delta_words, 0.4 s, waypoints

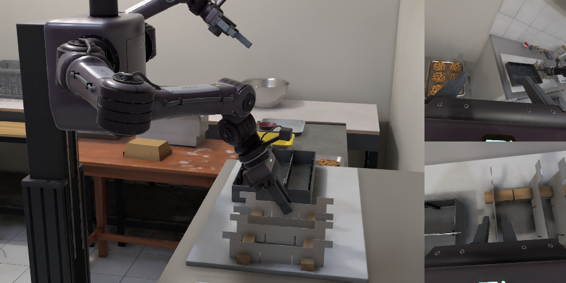R 166 511 1211, 54 84 -11, -20 0 -98, 22. L 92 231 1926, 64 50 -58, -45 -38 -81, 110. Base. Camera 554, 0 29 96, 100 0 0

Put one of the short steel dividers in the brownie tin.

R down 1 ccw 1 close 22 L left 1 up 1 tipaway 0 B500500500
